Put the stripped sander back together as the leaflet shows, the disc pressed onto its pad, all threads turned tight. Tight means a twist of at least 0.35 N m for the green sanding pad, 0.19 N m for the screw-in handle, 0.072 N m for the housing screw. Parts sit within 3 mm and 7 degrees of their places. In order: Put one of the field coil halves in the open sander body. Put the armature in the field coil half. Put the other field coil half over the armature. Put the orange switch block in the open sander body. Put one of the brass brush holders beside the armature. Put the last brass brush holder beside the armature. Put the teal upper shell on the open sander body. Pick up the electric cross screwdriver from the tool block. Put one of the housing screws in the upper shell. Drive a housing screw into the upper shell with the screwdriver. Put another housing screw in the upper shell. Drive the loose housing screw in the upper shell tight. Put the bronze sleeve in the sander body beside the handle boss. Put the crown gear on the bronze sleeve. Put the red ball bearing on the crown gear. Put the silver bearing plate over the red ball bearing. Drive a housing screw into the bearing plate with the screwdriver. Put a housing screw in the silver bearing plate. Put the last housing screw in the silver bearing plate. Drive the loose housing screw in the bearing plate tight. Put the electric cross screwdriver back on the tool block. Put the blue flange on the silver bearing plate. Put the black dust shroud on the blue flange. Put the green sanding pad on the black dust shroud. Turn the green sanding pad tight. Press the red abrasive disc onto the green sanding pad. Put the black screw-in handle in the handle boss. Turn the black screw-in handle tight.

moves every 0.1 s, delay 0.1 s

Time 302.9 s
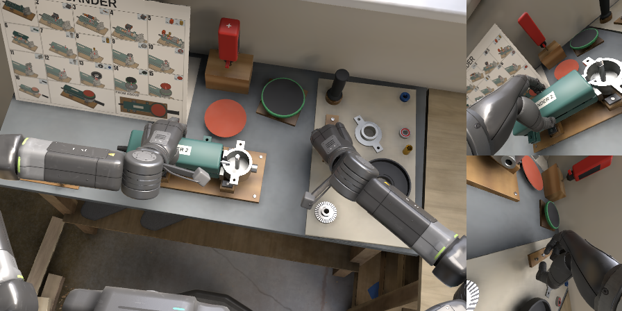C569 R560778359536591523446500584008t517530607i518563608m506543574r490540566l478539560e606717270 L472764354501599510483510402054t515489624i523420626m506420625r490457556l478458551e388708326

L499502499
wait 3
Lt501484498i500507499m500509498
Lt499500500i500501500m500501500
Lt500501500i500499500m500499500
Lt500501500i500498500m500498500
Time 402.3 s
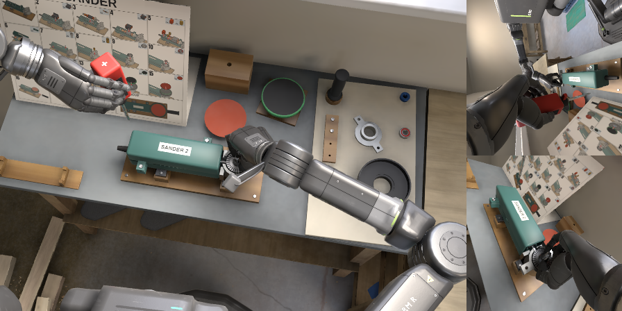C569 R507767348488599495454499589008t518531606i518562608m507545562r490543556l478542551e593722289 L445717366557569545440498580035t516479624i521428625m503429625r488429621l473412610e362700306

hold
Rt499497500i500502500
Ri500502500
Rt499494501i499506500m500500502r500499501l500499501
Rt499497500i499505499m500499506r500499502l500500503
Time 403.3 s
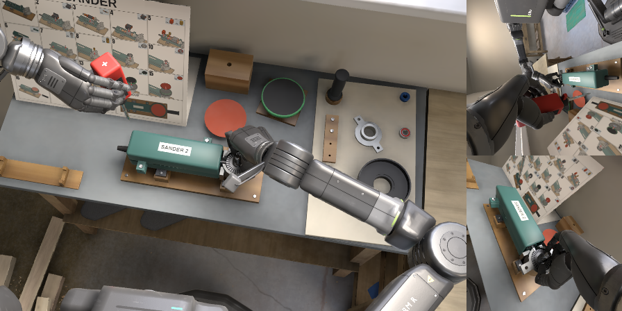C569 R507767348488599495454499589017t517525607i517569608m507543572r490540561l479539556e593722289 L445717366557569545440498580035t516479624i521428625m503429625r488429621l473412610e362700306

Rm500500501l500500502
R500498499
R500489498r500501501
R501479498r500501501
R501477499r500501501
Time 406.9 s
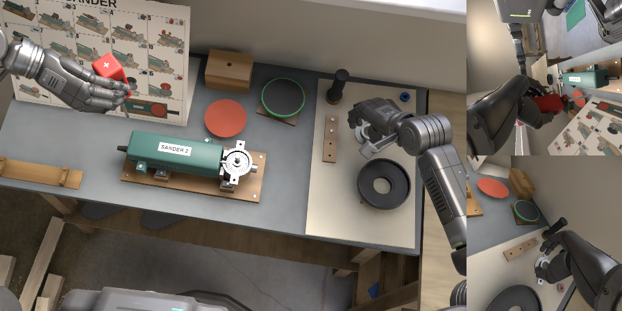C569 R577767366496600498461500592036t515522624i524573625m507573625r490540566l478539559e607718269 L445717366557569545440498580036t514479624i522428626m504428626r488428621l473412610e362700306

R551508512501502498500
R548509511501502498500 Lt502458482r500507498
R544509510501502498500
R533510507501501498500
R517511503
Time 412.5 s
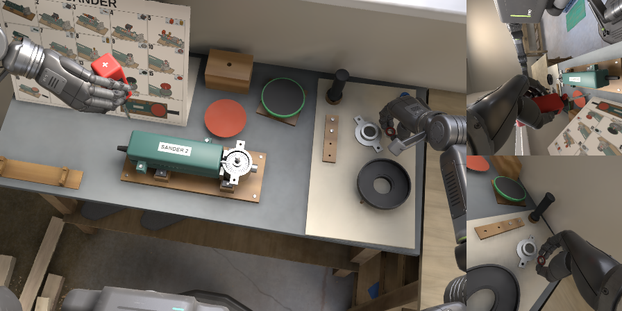C569 R591772370500600500465500593018t516528624i523562625m507561625r490541557l478541551e605721271 L445717365557569545440498580035t517478624i522428626m504428625r488429621l473412610e362700306

R446485486r500501499e502493498
R446485486e500494501
R447486486e498495506
R448484487e496494510
R447485486
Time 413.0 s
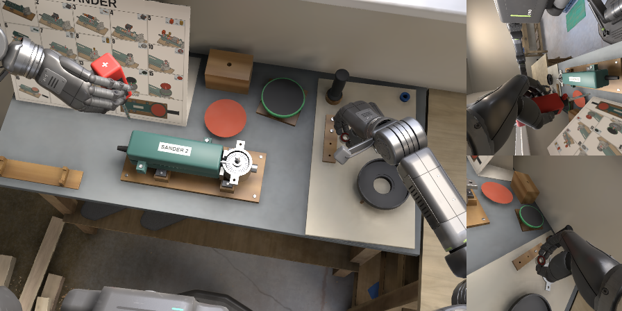C569 R563765363500600500465500594018t516528624i523562625m507561625r490542556l478542551e607717269 L445717366557569545440498580035t517478624i522428626m504428625r488429621l473412610e362700306

R447485486
R447485485
R447484486
R448485486
R447485486e482493527
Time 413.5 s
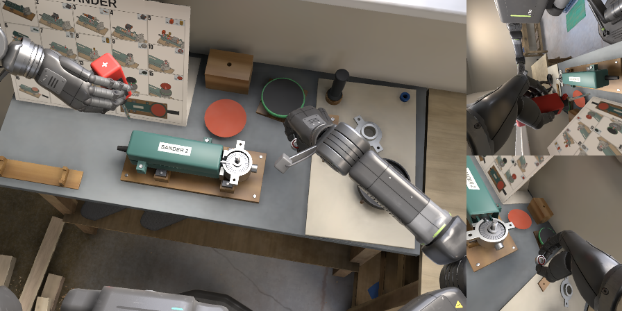C569 R535757356500600500465500594018t516528624i523562625m507561625r490542556l478542551e602715278 L445717366557569545440498580035t517478624i522428626m504428625r488429621l473412610e362700306

R448485486
R450486486
R453487487
R464492490
R481502494
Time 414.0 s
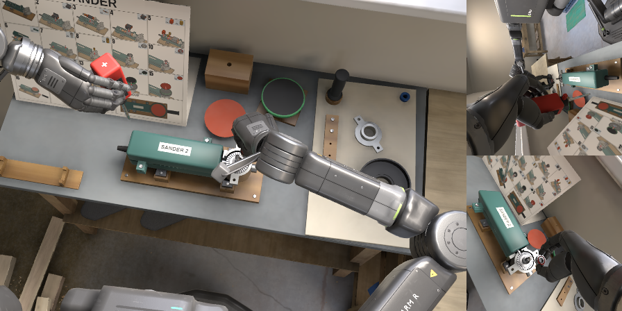C569 R508751349500600500465500593018t516528624i523562625m507561625r490542556l478542551e591712292 L445717366557569545440498580035t517478624i522428626m504428625r488429621l473412610e362700306

R494507496
hold
hold
Lt500458483i498524493r501506499
R500499499
hold
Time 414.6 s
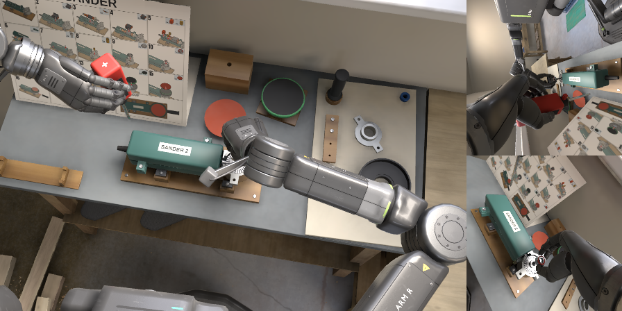C569 R505753348500600500465500594018t516528624i523562625m507561625r490542556l478542551e588713295 L445717366557569545440498580035t516478624i521428626m504428625r488429621l473412610e362700306

hold
hold
hold
R501499499
R502500499
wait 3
R503500499501501500500
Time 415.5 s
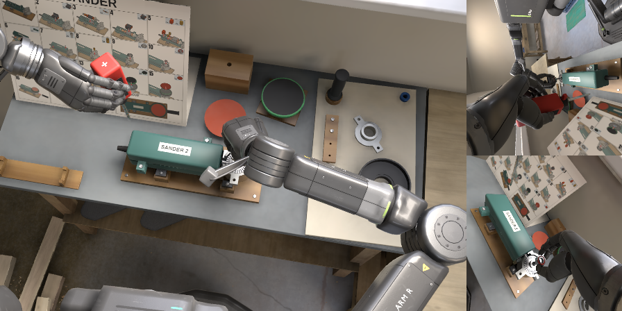C569 R505753348500600500465500593018t516528624i523562625m507561625r490542556l478542551e588713295 L445717366557569545440498580035t516478624i520428626m504428625r488429621l473412610e362700306

R504502499502500499500
R503502499502500499500
R501502499
R501502499
Rt500511497m499493497r500501500
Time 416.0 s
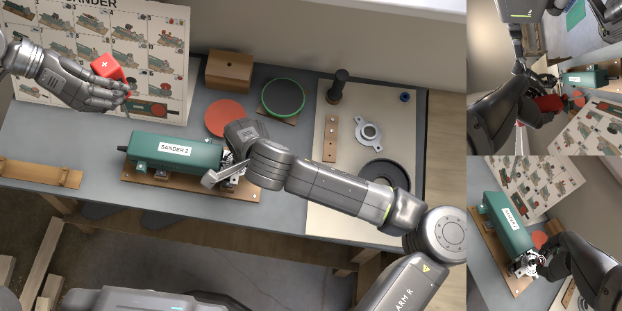C569 R506755348501600502465498594018t516528624i523562625m507561625r490542556l478542551e588714295 L445717366557569545440498580035t516478624i520428626m504428625r488429621l473412610e362700306

R501501499
hold
R501501499
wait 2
Rt500506499i500497499m500497499
Rt500501500i500500501m500500501
Rt500499500i500501500m500501500
Rt500499500i500502500m500502500
Rt500498499i500502499m500503499
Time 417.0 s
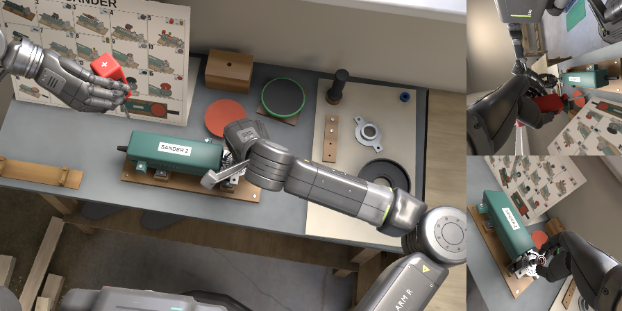C569 R506755348501600502465498594021t515527624i524563625m506561625r490543556l478542551e588715295 L445717366557569545440498580035t516478624i520428626m504428625r488429621l473412610e362700306

Rt500497500i500503500m500503500
Rt500497500m500503500
Rt500499500i500503500m500505500r500499502l500499502
Rm500505500r500497504l501498503
Rt500501500i500502500r500498506l501498506
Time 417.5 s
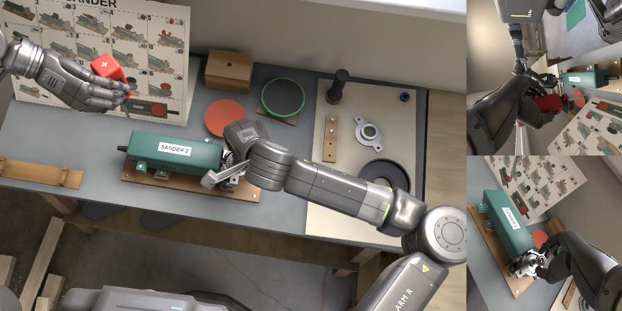C569 R506755348501600502465498594028t515524624i524567625m506566625r490542557l478541552e588715295 L445717366557569545440498580035t516478624i520428626m504428625r488429621l473412610e362700306

R501497499r500500504l500500504
R501493498t500500501r500500503l500500503
R501490498500500501500r500500502l500500502
R501490497498500501500i500501500r500500502e500492500
R501493497r500500502l500500502
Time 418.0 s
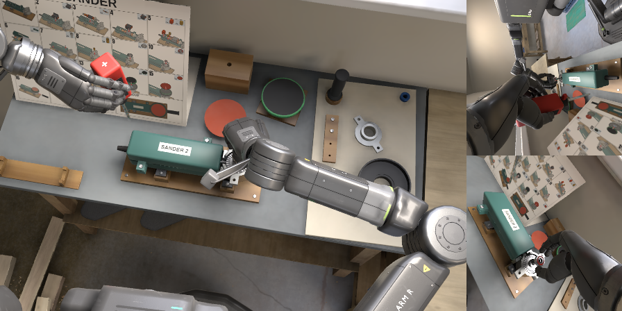C569 R506753348500600502465498594030t515524624i524568625m506569625r490541563l478540557e588714295 L445717366557569545440498580035t516478624i520428626m504428625r488429621l473412610e362700306

Rr500500502
R501499498
Rr500499501l501499501
hold
Rt500507499i500496500m501495500
Rt500512499i500490500m501489500
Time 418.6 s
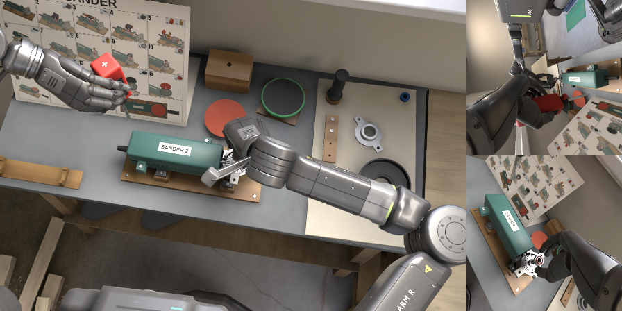C569 R506752347500600500465500594028t515525625i524569625m506568625r490540566l479539560e589712295 L445717366557569545440498580035t516478624i520428626m504428625r488429621l473412610e362700306

R501499499t500511500i500489500
Rt500504499i500499500m500499499
Rt502518493i498492497m499492496r500501498l500500498
Rt500501500i500497500m500498500r499500500l500500499
Rt501511496i499492498m499493498r500500499
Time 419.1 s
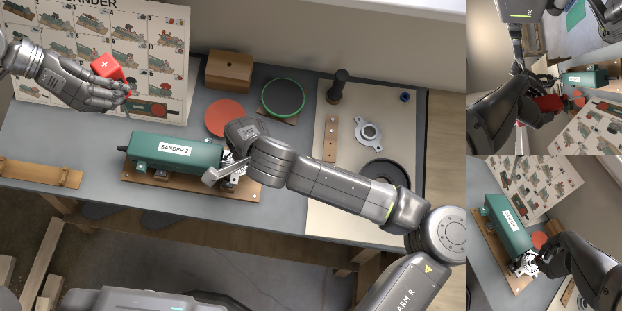C569 R506752348500600500465500594001t516542621i523558624m506557623r490540565l479539559e589712295 L445717366557569545440498580035t516478624i520428626m504428625r488429621l473412610e362700306

Rt503520490i498488495m499489495r500500498l500501498
Rt499494502i500503501m500502501r500500501l500500501
Rt500496502i501502501m500502502r500501498l500501498
Rt499490504i501503502m501505503r500500502l500500502
Rt500500501i501500500m500500501l500500501
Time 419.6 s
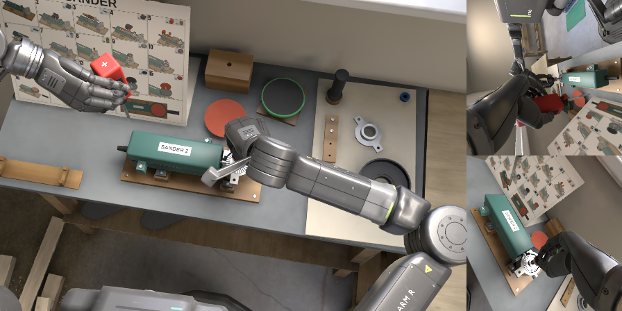C569 R506752348500600500465500594001t515540623i523557625m506555624r490541564l479540558e589712295 L445717366557569545440498580035t516478624i520428626m504428625r488429621l473412610e362700306

Rt500496502i500501501m500502501
hold
Rt500497501
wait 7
R501500499
R501502499
R501503499
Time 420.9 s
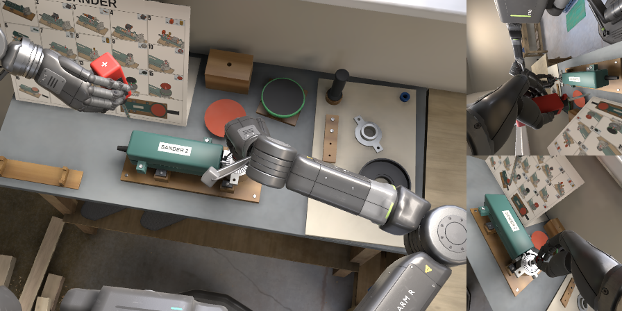C569 R506752348500600500465500594006t515537624i523558626m506557625r490540566l478539559e589712295 L445717366557569545440498580035t516478624i520428626m504428625r488429621l473412610e362700306

R501504499
R502506499
R502508498i501500500 Lt499458483i501524493r500506499
R502509498
R502511498
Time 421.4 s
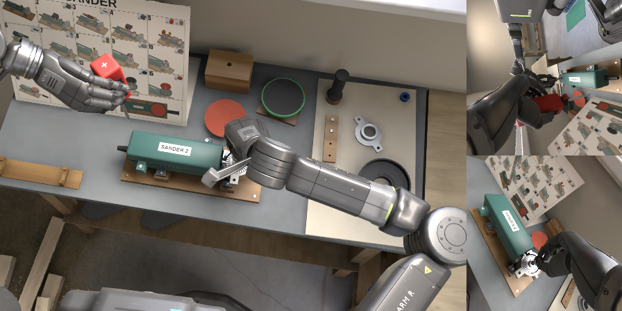C569 R506753348500600501465499594005t515537624i524557625m506557625r490540566l478539559e589713294 L445717365557569545440498580036t515479624i522428626m504428625r488428622l473412610e362700306

R502513498t499499500 Li499522493r500507498
R502515498i500501500
R502517498 Lt502458483
R502519498i500502501m501501501
R502520498
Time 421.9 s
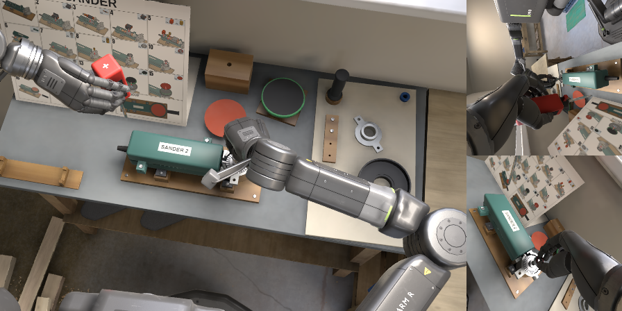C569 R506753348499600502465498594006t515536624i524556625m506557625r490540566l478539559e589714294 L445717365557569545440498580036t514479624i523429626m504428625r488428621l473412610e362700306

R503520498
R503519498 Lt503458483i498521494
R503519498i501503501
Rm500502501
R503516498
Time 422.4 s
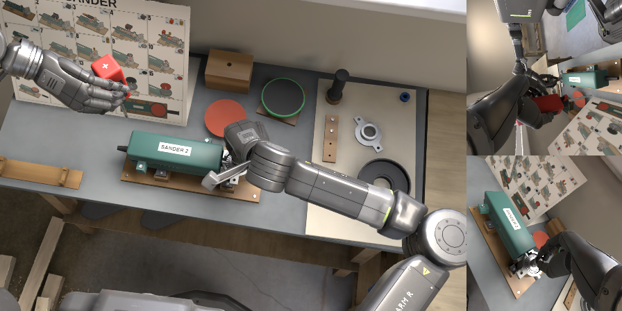C569 R506756348499600502465498594005t515536624i524556625m507557625r490540566l478539559e589715294 L445717365557569545440498580036t514479624i522428626m504428625r488428621l473412610e362700306

Lt504458482i499522493
Rt501499501
R503514498
R503509498i500503501m500502502
R503504498
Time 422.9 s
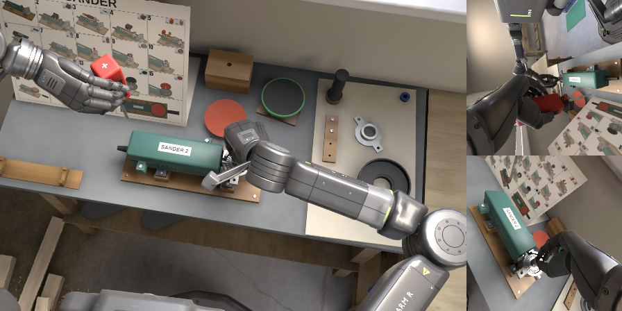C569 R506756348499600502465498594005t515537624i524557625m507557625r490540566l478539559e589715294 L445717365557569545440498580036t516479624i522428626m504428625r488428621l473412610e362700306

R502500499i500503501
R502498499m499502501
R502497498i500501500
Ri500498499
Rm500499499
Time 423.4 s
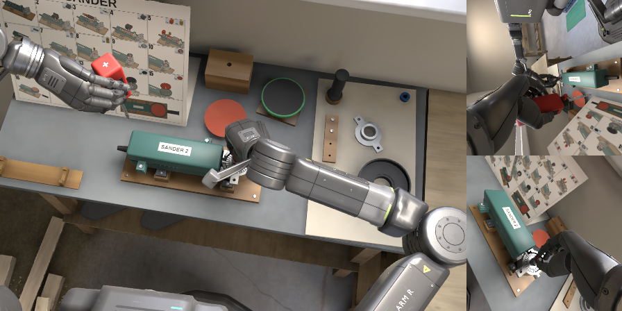C569 R507755348500600500465500594009t516536625i524560626m506559626r490540566l478539559e589715294 L445717366557569545440498580036t516479624i522428626m504428625r488428621l473412610e362700306

hold
Rt499501499i500499500
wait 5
Lt504458482m500513495r500506498
hold
hold
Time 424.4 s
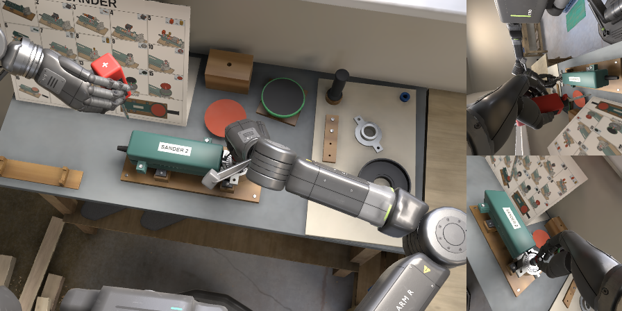C569 R507755348500600500465500594006t515537624i524557625m506558625r490540566l478539559e589714294 L445717366557569545440498580036t516479624i522428626m504428625r488428621l473412610e362700306

R500500499
R500502498
R501503498
R501503499
R501505499
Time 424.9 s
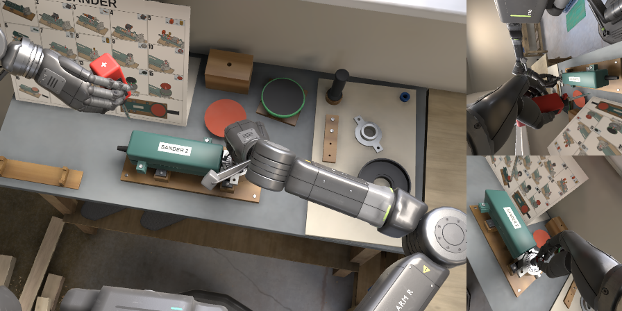C569 R506756348500600500465500594006t515537624i524557625m506558625r490540566l478539559e589715294 L445717366557569545440498580035t517478624i522428626m504428625r488429621l473412610e362700306

R501507499m501500500
R502509498
R502511498
R502512498t501500501i500502501
R502514498
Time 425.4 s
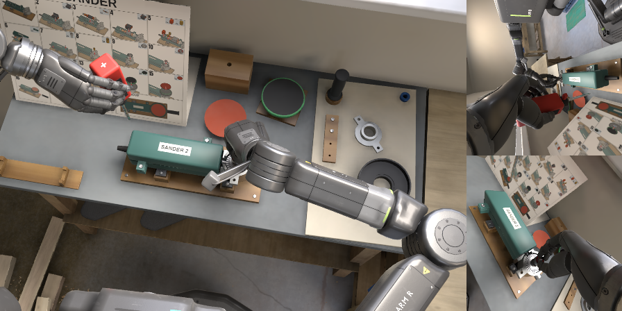C569 R506756348499600502465498594005t514536624i524556625m507557625r490540566l478539559e589715294 L445717365557569545440498580035t517478624i522428626m504428625r488429621l473412610e362700306

Rm500501501
Ri501503501
Lt501458483i498524493r500505499
Rt502500500i501504501
R502515498m500501502
